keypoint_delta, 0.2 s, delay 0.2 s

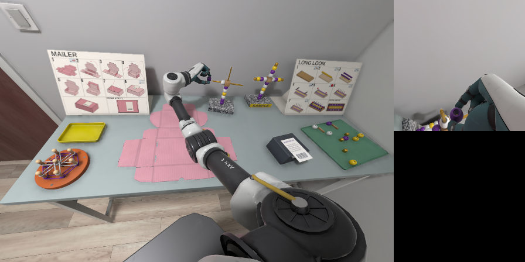R 91 338 672, 84 47 25, 14 -65 75, 11, tips 15 27 124, 15 63 125, 6 44 68, -10 42 61, -22 40 55. Base. Head -35 41. Camera 534, 7 75 66, 100 -9 0

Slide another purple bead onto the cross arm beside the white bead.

R493505511504488510500502494t500504499i500496499m500500500r500500500l500500500 B500500500 E500500
